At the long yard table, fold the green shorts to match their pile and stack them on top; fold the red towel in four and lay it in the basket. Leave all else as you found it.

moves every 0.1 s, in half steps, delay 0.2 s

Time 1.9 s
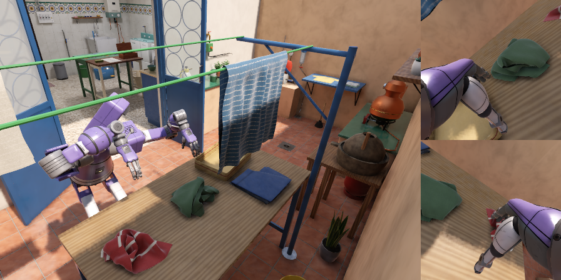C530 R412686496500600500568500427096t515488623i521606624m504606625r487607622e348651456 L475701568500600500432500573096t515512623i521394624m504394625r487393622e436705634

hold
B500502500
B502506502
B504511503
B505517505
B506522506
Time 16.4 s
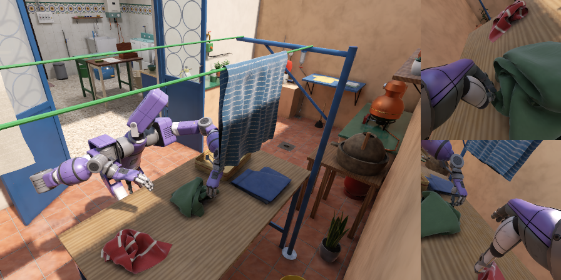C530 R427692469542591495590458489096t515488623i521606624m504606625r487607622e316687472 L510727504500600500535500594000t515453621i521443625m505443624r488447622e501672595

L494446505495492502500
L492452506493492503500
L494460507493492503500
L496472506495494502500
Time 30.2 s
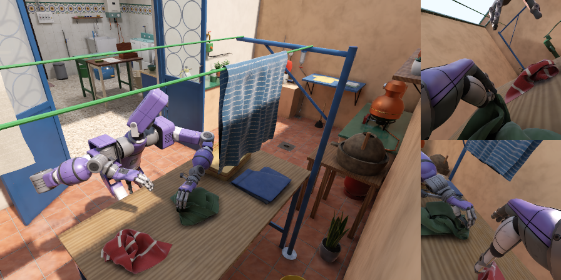C530 R427692469542591495590458489096t515488623i521606624m504606625r487607622e316687472 L470724475479570432521571567000t514452621i522444625m505443625r488448622e503698595

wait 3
B500498500
B502492500
B503483500
B504476500
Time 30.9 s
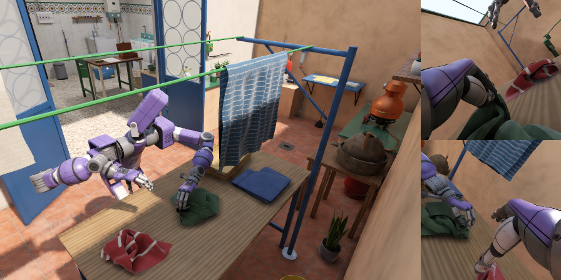C530 R427692469542591495590458489096t515488623i521606624m504606625r487607622e316687472 L470725475479570432521571567000t514452621i522444625m505443625r488448622e502698594

B505472500
B506471500
B505473500
B504478500
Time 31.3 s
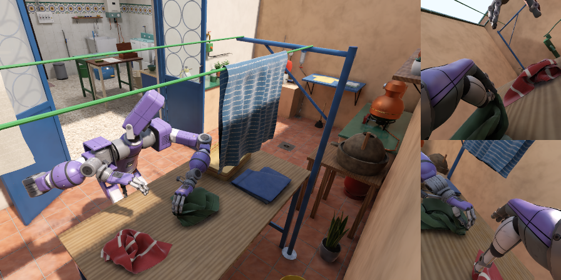C530 R422692459542591495590458489096t515488623i521606624m504606625r487607622e310687462 L465725465479570432521571567000t514452621i522444625m505443625r488448622e496698584

B503485500
hold
hold
hold
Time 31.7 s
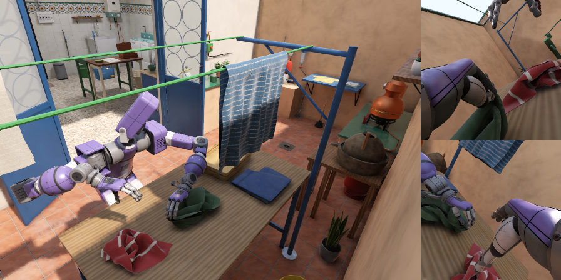C530 R417692451542591495590457489096t515488623i521606624m504606625r487607622e306687455 L460725457480571432521571568000t514452621i522444625m505443625r488448622e492698578

hold
hold
hold
L500500500
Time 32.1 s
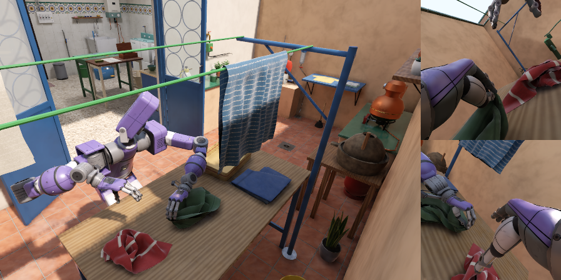C530 R417692452542591495590458489096t515488623i521606624m504606625r487607622e306687456 L461725458479570432521571567000t514452621i522444625m505443625r488448622e493698578

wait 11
L500504500
L503508501502500499500
L503516501505498498500
L504524500508498499500
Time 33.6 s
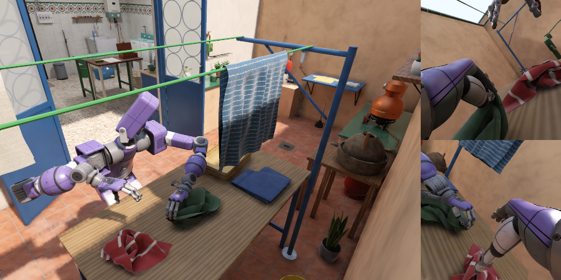C530 R417692452542591495590458489096t515488623i521606624m504606625r487607622e306687456 L461725458479571432521571567000t514452621i522444625m505443625r488448622e493698578

L504534500510498498500
L507534501510496498500
L505532502510496498500
L505530502509496496500
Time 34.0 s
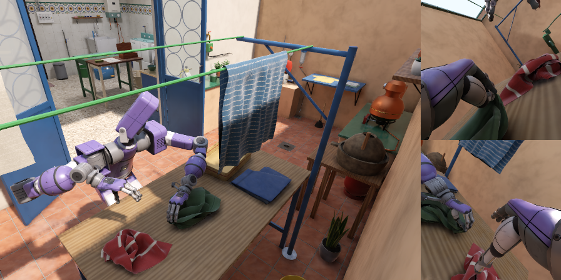C530 R417692452542591495590458489096t515488623i521606624m504606625r487607622e306687456 L461730458481574436521567571000t514452621i522444625m505443625r488448622e492697577

L503520501505498498500
L503512501
L500506500502500499500
L500502500
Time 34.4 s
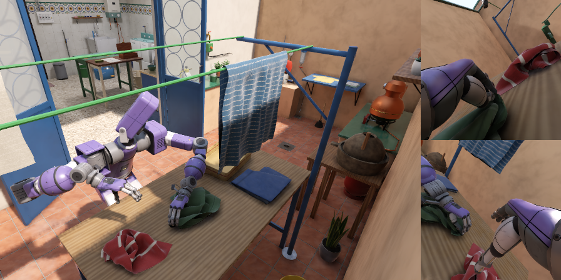C530 R417692452542591495590458489096t515488623i521606624m504606625r487607622e306687456 L463736459484578440520562576000t514452621i522444625m505443625r488448622e492698576

hold
hold
hold
Lt506476486i498519491m500509496r500498500
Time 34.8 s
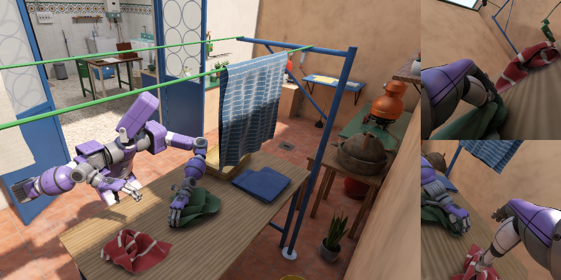C530 R417692452542591495590458489096t515488623i521606624m504606625r487607622e306687456 L463737459485579440520562576000t514452621i522444625m505443625r488448622e492698576

Lt503495497i499506497m499500499r499491501
Lt502517503i500491500m499490501r500490500
Lt503523503i501487500m500488500r500486500
Lt503526503i500486500m500489500
Lt500514501i500493500m500495500r500493500
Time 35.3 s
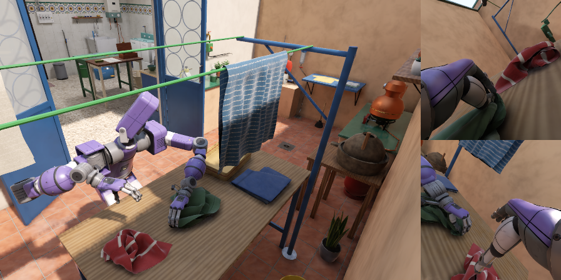C530 R417692452542591495590458489096t515488623i521606624m504606625r487607622e306687456 L463737459485579440520562576013t515464623i521437625m504435625r487438622e492698576

Lt500504500r500497500
Lt499499500
Li500501500
hold
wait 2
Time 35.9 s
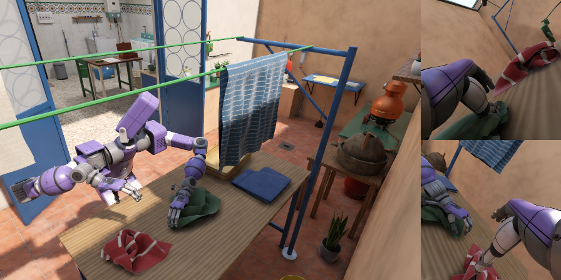C530 R417692452542591495590458489096t515488623i521606624m504606625r487607622e306687456 L463737459485579440520562576030t515475624i521431625m504430625r487431622e492698576

L500492500t500502500i500499500m500499500r500498500
L500482500t500505500i500496500m500496500r500495500
L501468502t500506500i500494500m500495500r500494500
L501456502t500503500i500496500m500497500r500497500
L503440503t500505500i500495500m500495500r500495500
L507432506500498500500m500497500r500497500
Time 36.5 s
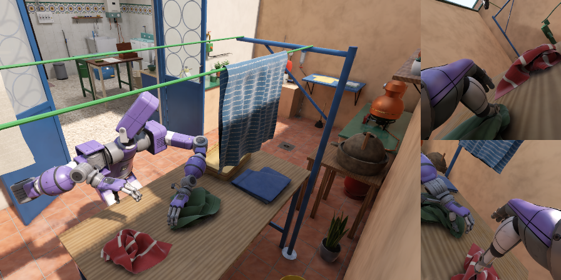C530 R417692452542591495590458489096t515488623i521606624m504606625r487607622e306687456 L463732459485579440520562576039t515480624i521426625m504426625r487425622e493692576

L509432511501496502500t500506500i500495500m500494500r500494500
L513434514501496502500t500503500i500498500m500498500r500498500
L519436518500494500500t500505500i500496500m500495500r500495500
L520438520500492500500t501502500m500498500r500498500
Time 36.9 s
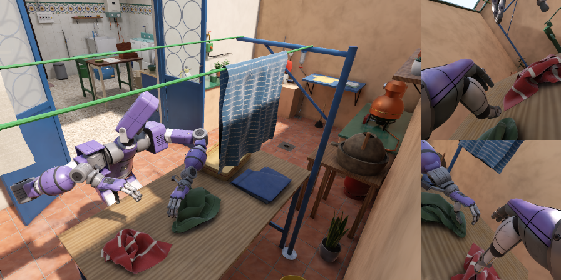C530 R417692452542591495590458489096t515488623i521606624m504606625r487607622e306687456 L464720460485579440519562576047t515484624i521422625m504422625r487422622e492682578

L522446521500490500500t501504500i500496500m500496500r500496500
L520456520500492500500t500502500m500498500r500498500
L516470515500494500500t500503500i500498500m500498500r500497500
L510480508500496500500
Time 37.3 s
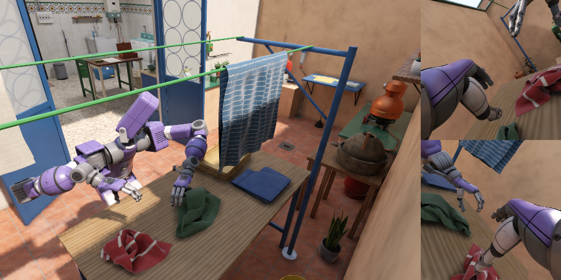C530 R417692452542591495590458489096t515488623i521606624m504606625r487607622e306687456 L469707464489579439514562577055t515488624i521418625m504418625r487418622e491670584

L503492503m500499500
hold
hold
hold
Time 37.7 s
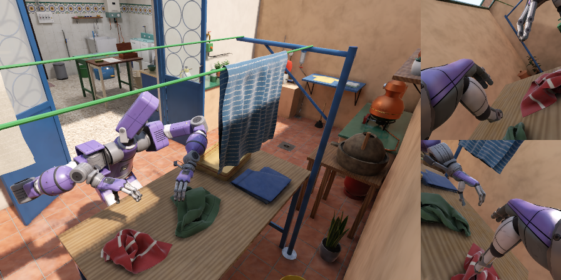C530 R417692452542591495590458489096t515488623i521606624m504606625r487607622e306687456 L471702467490579439512562578059t515491624i521416625m504416625r487415622e490666587

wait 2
L503500501
L509498505500498500500
L519494509502494499500
L531492515503490497500
L542488520502486495500
